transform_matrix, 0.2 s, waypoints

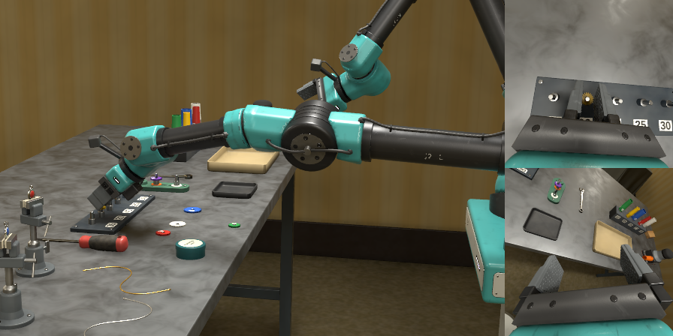R 559 -347 211, 85 -18 -49, 19 -77 61, 94. L 974 50 51, 73 -5 -68, -7 -100 0, 21. Camera 331 1778 550, 17 -96 -23, -98 -17 1
right matrix: 0.488 0.194 0.851 0.559 0.614 -0.769 -0.176 -0.347 0.621 0.609 -0.494 0.211; gripper: 0.094
left matrix: 0.683 -0.074 0.727 0.974 -0.052 -0.997 -0.052 0.050 0.729 -0.002 -0.685 0.051; gripper: 0.021

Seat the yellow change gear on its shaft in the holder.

left matrix: 0.683 -0.074 0.727 0.974 -0.052 -0.997 -0.052 0.050 0.729 -0.002 -0.685 0.046; gripper: 0.015
